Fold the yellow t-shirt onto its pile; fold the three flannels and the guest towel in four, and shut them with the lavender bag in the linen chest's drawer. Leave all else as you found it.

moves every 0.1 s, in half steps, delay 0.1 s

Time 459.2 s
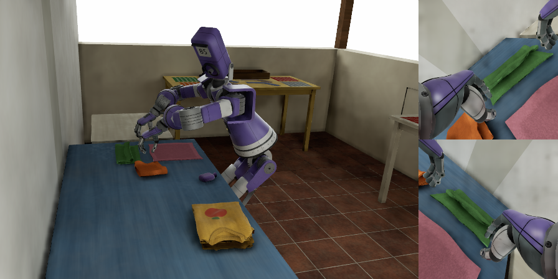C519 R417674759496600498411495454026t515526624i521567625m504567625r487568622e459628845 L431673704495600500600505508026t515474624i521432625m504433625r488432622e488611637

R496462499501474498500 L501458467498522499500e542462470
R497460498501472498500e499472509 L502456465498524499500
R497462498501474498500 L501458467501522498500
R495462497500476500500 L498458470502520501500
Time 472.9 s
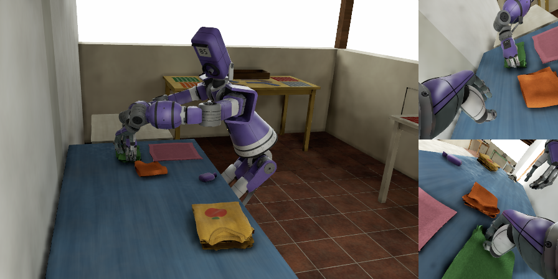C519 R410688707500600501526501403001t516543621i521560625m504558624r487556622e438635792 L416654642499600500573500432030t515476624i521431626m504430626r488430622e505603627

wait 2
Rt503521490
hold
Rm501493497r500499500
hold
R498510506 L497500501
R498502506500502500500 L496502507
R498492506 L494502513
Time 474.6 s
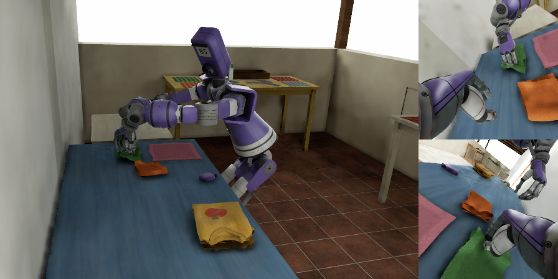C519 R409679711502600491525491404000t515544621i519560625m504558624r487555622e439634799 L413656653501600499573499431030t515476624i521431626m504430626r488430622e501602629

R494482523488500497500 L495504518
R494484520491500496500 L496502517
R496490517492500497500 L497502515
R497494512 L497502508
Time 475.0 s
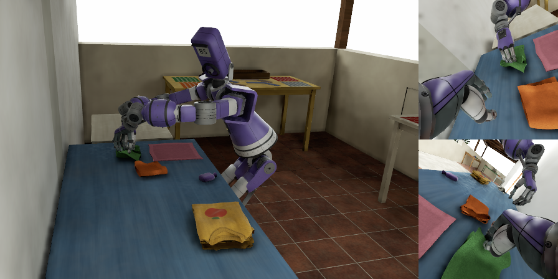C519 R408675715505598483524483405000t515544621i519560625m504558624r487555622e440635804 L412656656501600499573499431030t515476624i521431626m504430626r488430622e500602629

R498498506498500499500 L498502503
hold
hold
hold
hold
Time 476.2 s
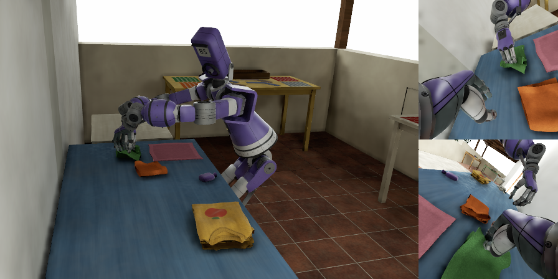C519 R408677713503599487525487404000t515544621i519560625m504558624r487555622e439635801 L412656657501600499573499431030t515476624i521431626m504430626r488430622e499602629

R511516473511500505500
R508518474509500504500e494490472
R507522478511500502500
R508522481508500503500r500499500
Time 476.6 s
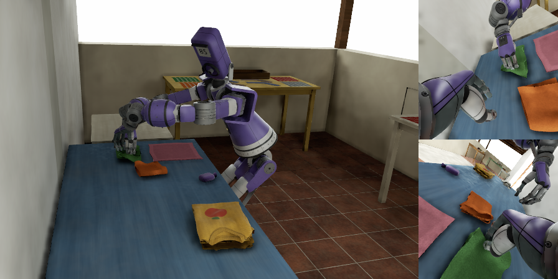C519 R410680707501600495526495403000t515543621i519560625m504558624r487555622e438633794 L412656657501600499573499431030t515476624i521431626m504430626r488430622e499602629

R506520484506500502500
R503514488t502514494i501487495m500496498r500502500
R501506491502500501500t501500500i501495499m500501500r500506500
R502502494t499484503i501507500m500509501r500512500
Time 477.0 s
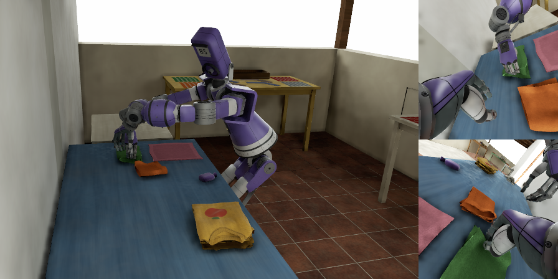C519 R411684705500600499526499403001t516543622i520560625m504558624r487555622e438634791 L412656657501600499573499431030t515476624i521431626m504430626r488430622e499602629

R501500496t499488503i500502500m500503501r500506500
R501500496t499483502i500508500m500507501r500508500
R501500496t500495500i500502500m500501500r500502500
R502500497t500494500i500506500m500506500r500506500
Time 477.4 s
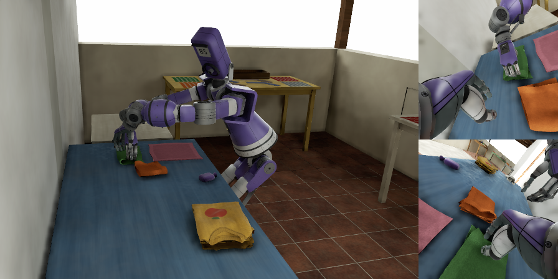C519 R411684703500600500526500403022t515528624i521565625m504565625r487565622e438634790 L412656657501600500573499431030t515476624i521431626m504430626r488430622e499602629

R502500497t500499500i500502500m500502500r500502500
R502500497t500496500i500505500m500505500r500505500
Rt500498500i500502500r500502500
R499500497t500497500i500504500m500504500r500504500
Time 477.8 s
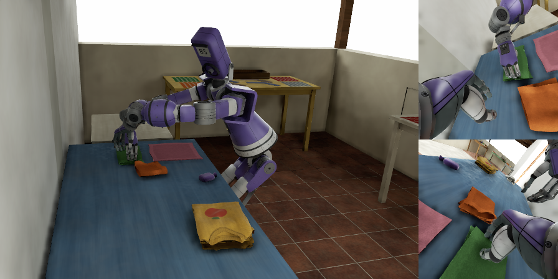C519 R412684703500600499526500403028t515525624i521569625m504568625r487569622e438634790 L412656657501600500573499431030t515476624i521431626m504430626r488430622e499602629

R499498497t500497500
Ri500503500m500502500r500503500
R501498498
hold
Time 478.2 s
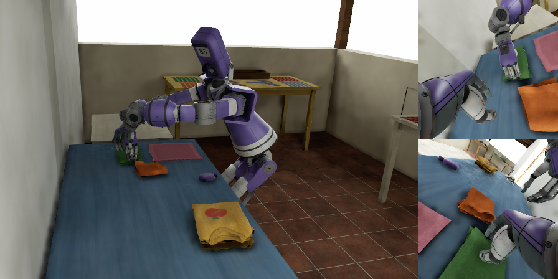C519 R412684702500600500526500403036t515521624i521573625m504573625r487573622e438634789 L412656657501600500573499431030t515476624i521431626m504430626r488430622e499602629

Rt500498500i500501500m500502500r500501499
hold
R500498500t500497500i500502500m500503500r500502500
R501494503i500502500r500502500
R499488504t500497500i500503500m500502500r500503500
R498482511t500497500i500503500m500502500r500503500
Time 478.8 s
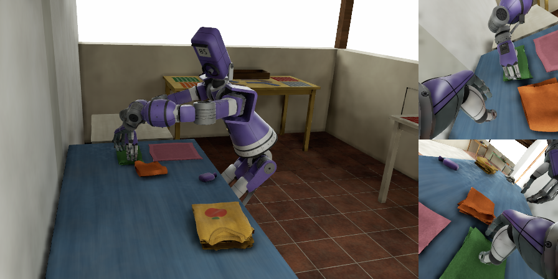C519 R412683703500600500526500403043t515518624i521576625m504576625r487576621e438633790 L412656657501600500573499431030t515476624i521431626m504430626r488430622e499602629

R498474513m500502500
R499472516t501497500i500503500m500503500r500503500
R499474516
R501480513t500498500m500502500
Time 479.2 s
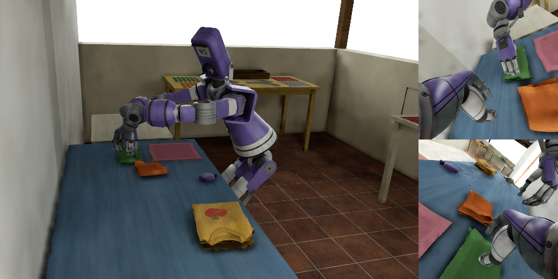C519 R411678705500600499526500403049t515515624i521579625m504579625r487579621e437631793 L412656657501600500573499431030t515476624i521431626m504430626r488430622e499602629

R501484510
R499492504t500499500
R499496502
hold
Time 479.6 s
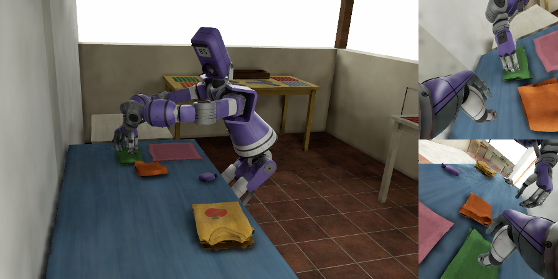C519 R411675707500600499526500403051t515514624i521580625m504580625r487580621e437630795 L412656657501600500573499431030t515476624i521431626m504430626r488430622e499602629

hold
R501508498t500501500r500499500
R502514497t500506500i500497500m500498500
R503524495t500501500i500499500m500499500
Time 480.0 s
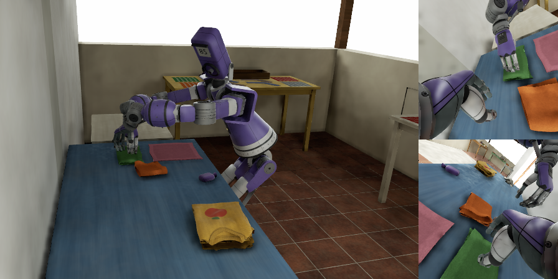C519 R412676707500600500526500403050t515515624i521579625m504580625r487580621e437631794 L412656657501600500573499431030t515476624i521431626m504430626r488430622e499602629

R504528493m500499500
R506532492
R504532493502500501500
R503526495
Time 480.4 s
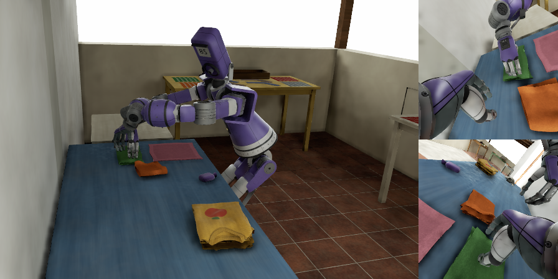C519 R412682705500600500526500403049t515515624i521579625m504579625r487579621e438633793 L412656657501600500573499431030t515476624i521431626m504430626r488430622e499602629

R504518498
R504510498
R501504498
hold
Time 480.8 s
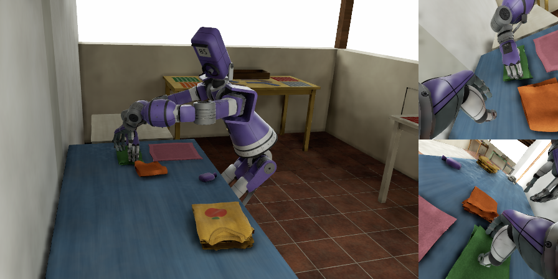C519 R413685705500600500526500403049t515515624i521579625m504579625r487579621e438635792 L412656657501600500573499431030t515476624i521431626m504430626r488430622e499602629

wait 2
R500502500
R500508500
R500510500
R500510500
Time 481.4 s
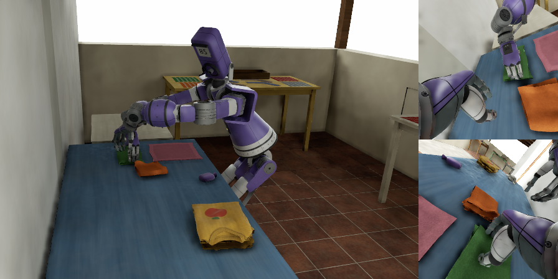C519 R413686705500600500526500403049t515515624i521579625m504579625r487579621e439636792 L412656657501600500573499431030t515476624i521431626m504430626r488430622e499602629

R500510500
R500512500
L500500500
R499510502i500501501
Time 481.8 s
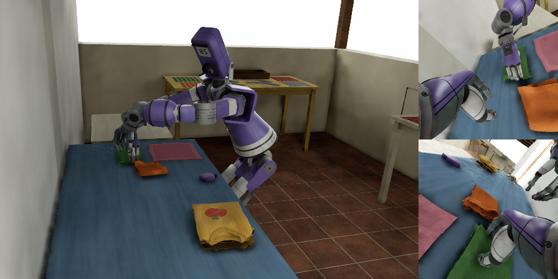C519 R413687705499600500526500403049t515514624i521578625m504579625r487579621e439636792 L412656657501600500573499431030t515476624i521431626m504430626r488430622e499602629

hold
hold
R501512503t500501500i500502500
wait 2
Rt500501501
Ri500502501
Rt500502501
Ri500503500
Rt500501500i500503500
Rt500503500i500499500m500497500r500497500
R499512502t501511498i500494499r500493500
R499510504t502523495i500487498m500494499
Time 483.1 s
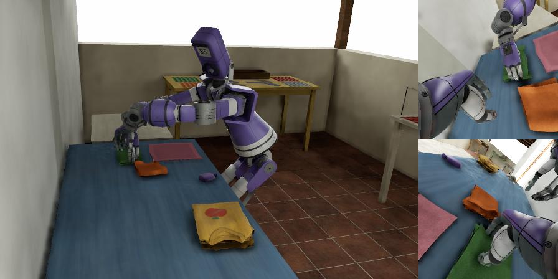C519 R413687705499600500526500403048t515515625i521578626m504578625r487578621e439636792 L412656657501600499573499431030t515476624i521431626m504430626r488430622e499602629

R498510506t503535490i499480496m500491498
R498510506t503532489i499481495m500489497r500496500
R498510506t501518494i500487497m500491498r500494500
Rt500507498i500491498r500493500
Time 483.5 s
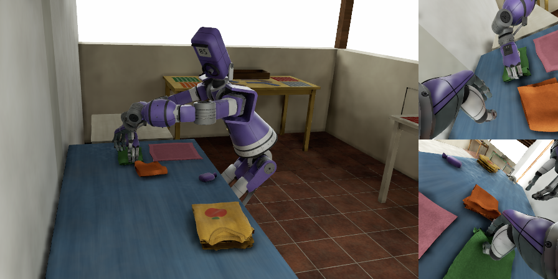C519 R413687705499600500526500403009t517543619i520565623m504568623r487571621e439637792 L412656657501600500573499431030t515476624i521431626m504430626r488430622e499602629

R500510507t500500501i500494500m500498501r500497500
R499512509t499490504i500499501m500501502r500501500
R499512509t498484505i500503502m500503502r500503500
R499512509t498486504i501502501m500501501r500501500
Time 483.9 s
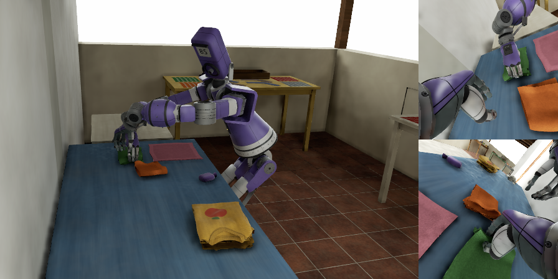C519 R413687706499600499526499403013t517538621i520565625m504567624r487568622e439637793 L412656657501600500573499431030t515476624i521431626m504430626r488430622e499602629

R499514509t498487503m500500501r500499500
R498514511t499494501i501499500m500498500r500497500
Rt500501500i500498500m500499500r500494500
R498514511t501511497i500493498m500497498
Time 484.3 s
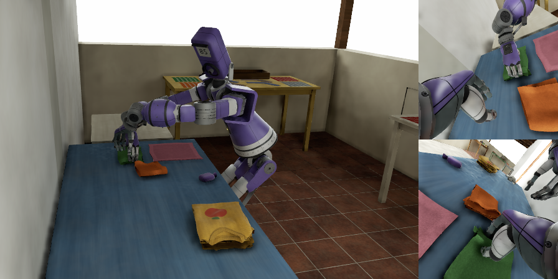C519 R412687706499600499526499403022t515530624i521567625m504567626r487567622e439637793 L412656657501600500573499431030t515476624i521431626m504430626r488430622e499602629

R498512511t502522492i499487496m500494497
R499512509t504530487i499482494m500492497
R500510507m500493498
R499510509r500499500
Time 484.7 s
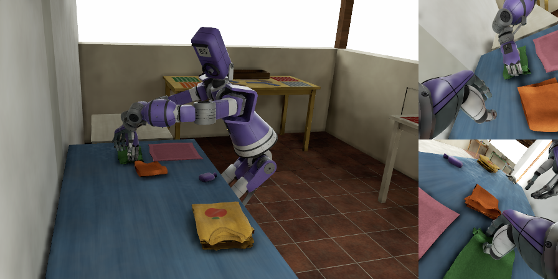C519 R412687708499600499526500403007t515541621i521563624m504563623r487563622e439637794 L412656657501600500573499431030t515476624i521431626m504430626r488430622e499602629

R499512509t503522489i500483494m500493498r500498500
Rt503522489i500482494r500497500
R499512509t503523489i499481494m501493498
R499512509m501492498r500498500
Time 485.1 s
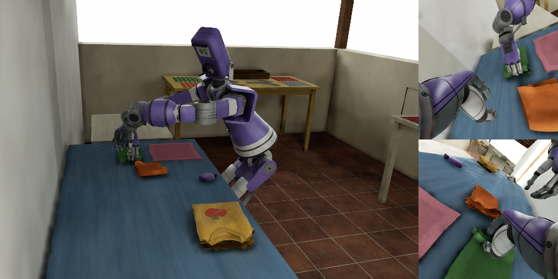C519 R412687708499600499526499403006t515542621i521563624m504562624r487561622e439637795 L412656657501600500573499431030t515476624i521431626m504430626r488430622e499602629

R498512511m501492497
Rt504524488i500480493m500492497r500498500
R496512509i500479493
Rm500492497
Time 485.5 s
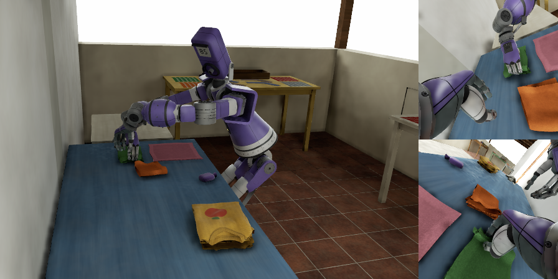C519 R412687709499600499526499403005t516542621i521564625m504562624r487559622e439637796 L412656657501600500573499431030t515476624i521431626m504430626r488430622e499602629

R499512509r500498500
Ri499479492
Rm500491497
Rt504525488
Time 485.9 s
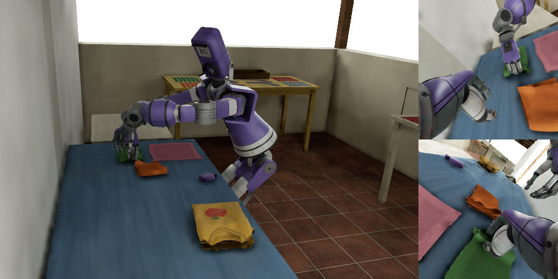C519 R412687709500600499526499403005t515542622i520563625m503561625r487558622e439637796 L412656657501600500573499431030t515476624i521431626m504430626r488430622e499602629

hold
Rt504525487
Ri500478492m501491496r501498499
Rt504525487
hold
R498504506r500499500
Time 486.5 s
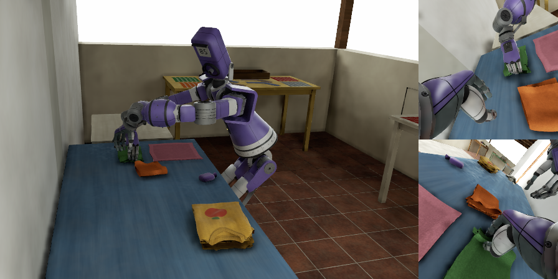C519 R412687709499600499526499403005t515542622i520563625m504561625r488557622e439637796 L412656657501600500573499431030t515476624i521431626m504430626r488430622e499602629

R497494508501502498500
R496488507499502497500t504526487
R497482505497500498500
R498478506494500498500
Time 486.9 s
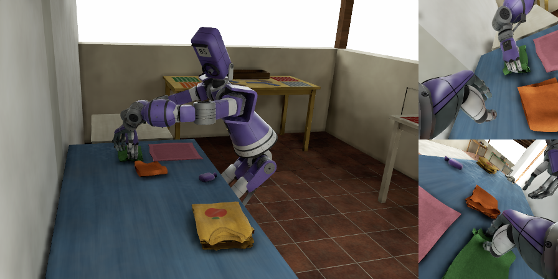C519 R411685710501600498525498403004t515542622i521563626m504561625r488557622e439636797 L412656657501600500573499431030t515476624i521431626m504430626r488430622e499602629

R499478509494500498500m501491496r500499500
R497480512492500497500i499477491
R496480514491500496500
R496482517488500497500
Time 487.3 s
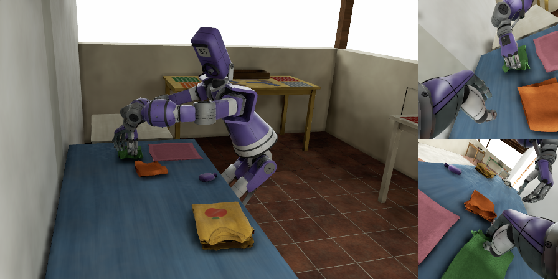C519 R411681712502600493525493404004t515543622i520563626m505561625r488557622e439636800 L412656657501600500573499431030t515476624i521431626m504430626r488430622e499602629

R496484517488502497500
R496490514491502496500
R496494509494500498500m500490496
R498498506
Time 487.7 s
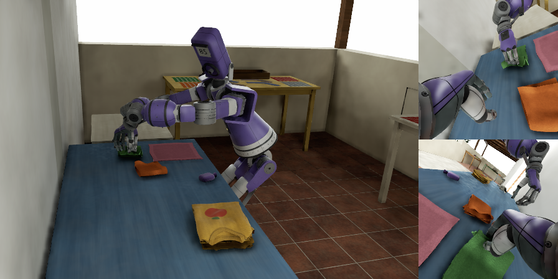C519 R410678715504599485525485404004t515543622i519563626m505561625r488557622e440637805 L412656657501600500573499431030t515476624i521431626m504430626r488430622e499602629

R501498503498500499500
R500500500
hold
hold
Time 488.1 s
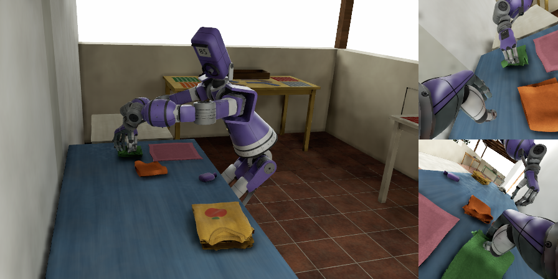C519 R410678715505599484525484404004t515543622i519563626m504561625r488557622e441638805 L412656657501600500573499431030t515476624i521431626m504430626r488430622e499602629

hold
Rr500499499
R501498503 L499500502
R497496508497500501500 L497500508
R496494514494500498500r500499500 L497500515502500501500
R496494521491500499500 L496500521
R494494527489500498500 L494500523
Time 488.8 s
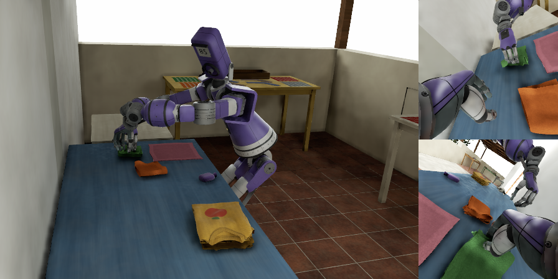C519 R410677717505598482525481405004t515543622i519563626m504561625r487556622e441638808 L411656659500600500573500431030t515476624i521431626m504430626r488430622e499602630

R493494532488500497500 L493500529
R493498532488500497500 L493500529
R493498532488500497500 L493500529
R493500532488500497500e509504526 L493500524
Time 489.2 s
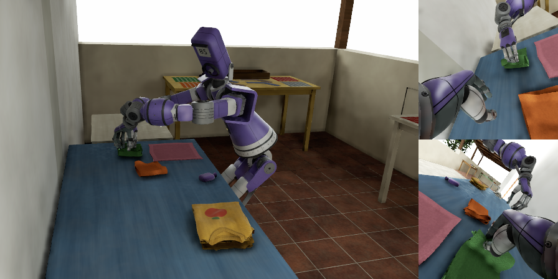C519 R409676723507596473524472407004t516543622i519563626m504561625r487556622e444641814 L410656665500600500573500431030t515476624i521431626m504430626r488430622e497602631

R492502533488500497500 L494500523
R491506532488500497500 L494498523e494490506
R493510532488500497500 L494498523e490488508
R493510532488500497500 L493500522
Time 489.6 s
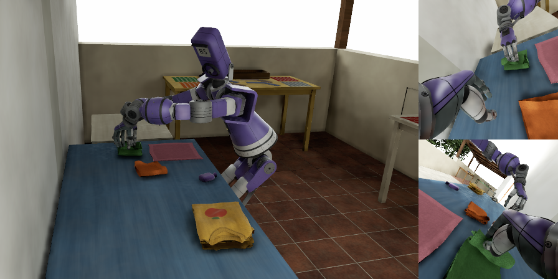C519 R407676730509593464524463410003t516544622i519563626m504561625r487556622e447642819 L408656670500600500573500431030t515476624i521431626m504430626r488430622e495601632

R493512532488500497500 L493502522
R493514529491500496500t503525487 L496502521
R492516526492500497500 L496500521
R495518526494500498500 L494500520
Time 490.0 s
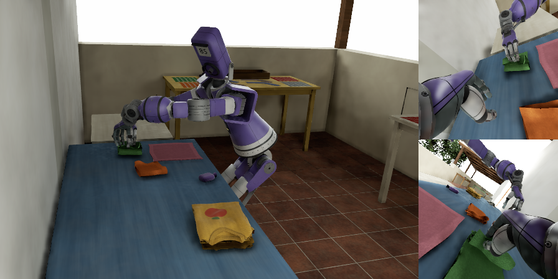C519 R406678736511590457523456413003t516544621i519563626m504561626r487556622e450645821 L407656674500600500573500431030t515476624i521431626m504430626r488430622e492600634

R496516521494500498500m500489495 L495500518
R495516518496500499500 L496500517
R497514512 L497500512
R500508507498500499500 L497500508
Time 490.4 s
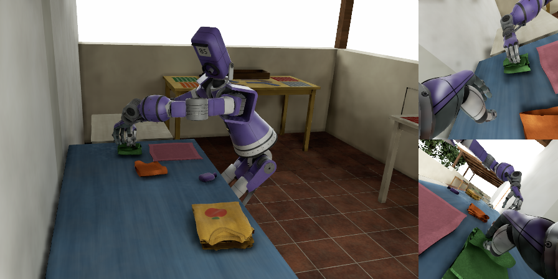C519 R405682740512588454523452415003t516544621i519563626m504561626r487556622e451646822 L406656678500600500573500431030t515476624i521431626m504430626r488430622e491600635

R501504503
L500500500
hold
hold
hold
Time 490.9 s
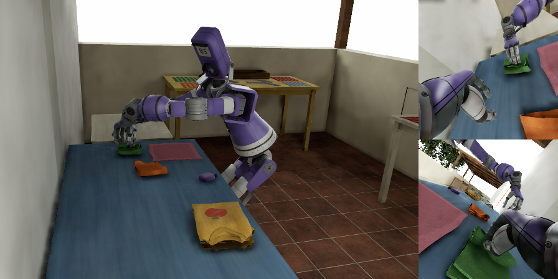C519 R405683741512588453523452415003t516544621i518563626m504561626r487556622e451647822 L406656678500600500573500431030t515476624i521431626m504430626r488430622e491600635

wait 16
R500498500t503519491i502481493m501492496r500501500
R499498497t501500498i502494497m500501498r500508500
R499496497t499482502i502506499m500509499r500513500
Rt498478503i500509500m500511500r501510499
R501496498t498478503i500510500m500510501r500509500
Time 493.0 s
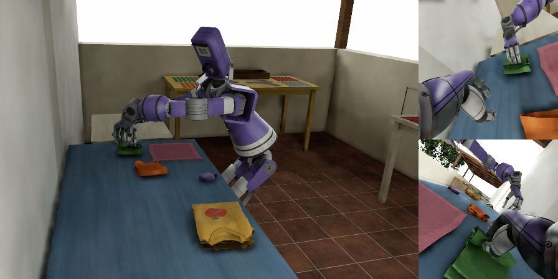C519 R405682740512588453522452415016t516535622i521566625m504566624r487566622e451647822 L406656678500600500573500431030t515476624i521431626m504430626r488430622e491600635

R501496498502500501500t499489501i500505500m500504501
R499496497t500497500i500501500
Rt500501500m500499500
R501498498503500499500t500502500
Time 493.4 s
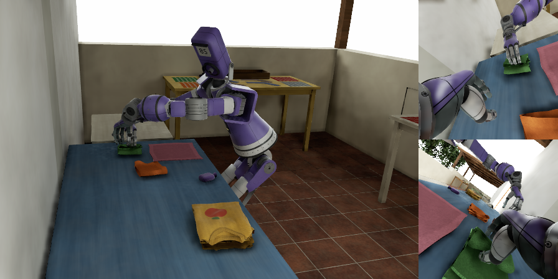C519 R405681740512588454523453415038t515520624i521573625m504573626r487572622e451646822 L406656679500600500573500431030t515476624i521431626m504430626r488430622e491600635

R501498498
R501498498503500502500
R499498497503500502500
R498498499504500501500
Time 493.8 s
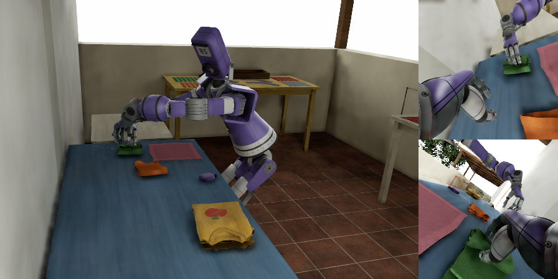C519 R405681740511589456523455414036t515521624i521572625m504572625r487572622e450645822 L406656678500600500573500431030t515476624i521431626m504430626r488430622e491600635

R500498500504500501500
R500500500
R500500500503500502500
R500500500506500502500
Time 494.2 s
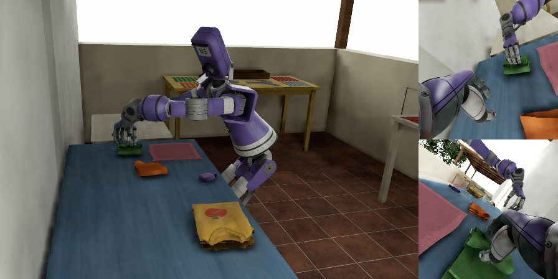C519 R405681740511590458523457413036t515521624i521572625m504572625r487572622e450645822 L406656678500600500573500431030t515476624i521431626m504430626r488430622e491600635

R498500499509500501500
R498500499512500503500
R498500499520500506500
R497502501528500509500
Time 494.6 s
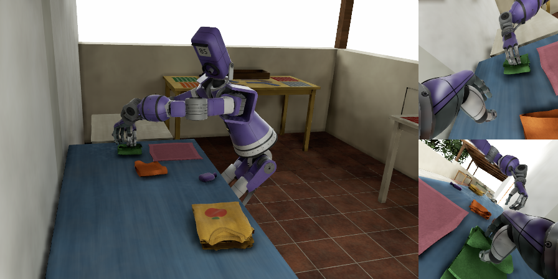C519 R405681740510593464524463410036t515521624i521572625m504572625r487572622e449643822 L406656678500600500573500431030t515476624i521431626m504430626r488430622e491600635

R496504502531500508500
R495504504531500508500e480470494
R496504507524500507500
R491502513518500505500
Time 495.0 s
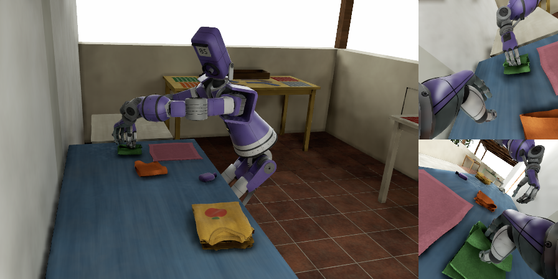C519 R403682741503599486526486404036t515521624i521572625m504572625r487572622e445637820 L406656678500600500573500431030t515476624i521431626m504430626r488430622e491600635

R490502522512500503500
R487504530508500503500
R485504538506500502500
R485502541504500501500
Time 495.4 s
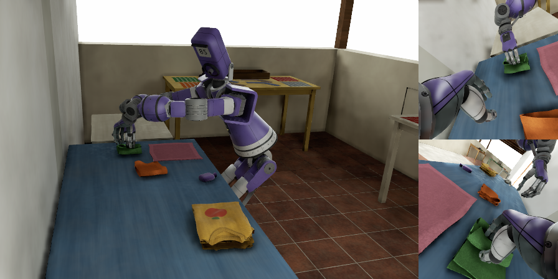C519 R402683746501600494526494404036t515521624i521573625m504572625r487572622e445636821 L406656678500600500573500431030t515476624i521431626m504430626r488430622e491600635

R488502540
R490502541502500501500
R488502543
R488502543
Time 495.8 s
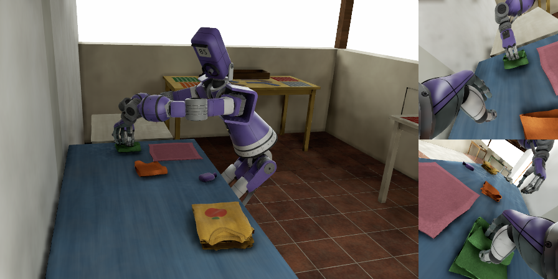C519 R399683754501600496526496403036t515521624i521573625m504572625r487572622e446635824 L406656678500600500573500431030t515476624i521431626m504430626r488430622e491600635

R488502543i500499500
R490502541
R491502532
R494500523
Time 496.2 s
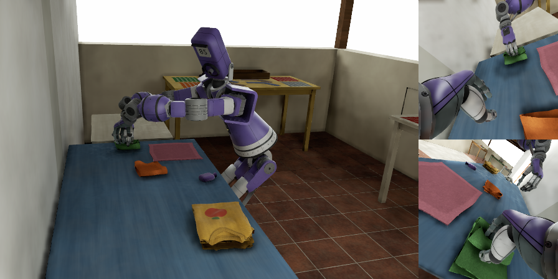C519 R396683764500600496526496403036t515521624i521572626m504572625r487572622e448634828 L406656678500600500573500431030t515476624i521431626m504430626r488430622e491600635

R497496515500502500500e503490509
R501492510500504500500
R503484509500506500500
R508478510501510498500
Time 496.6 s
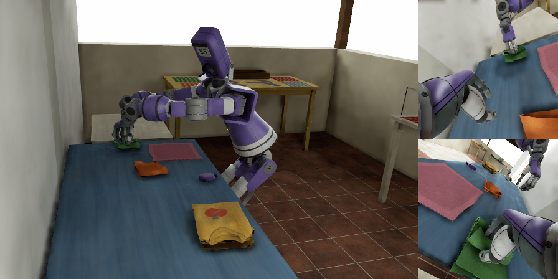C519 R396682767500600496524496403036t515521624i521572626m504572625r487572622e448633830 L406656678500600500573500431030t515476624i521431626m504430626r488430622e491600635

R512470508500512500500
R512464508500514500500
R514458507500516500500i500501500
R514454507500516500500
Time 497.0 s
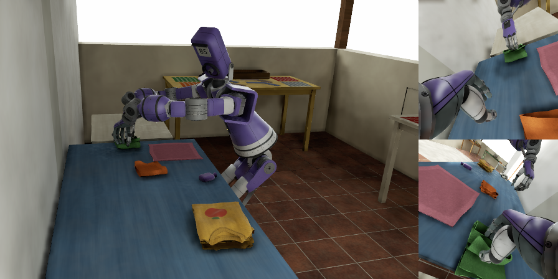C519 R398677769500600497516497401036t515521624i521572625m504572625r487572622e451630835 L406656679500600500573500431030t515476624i521431626m504430626r488430622e491600635

R516456508500516500500
R516458506500516500500
R512466503498514499500
R509474501498510499500
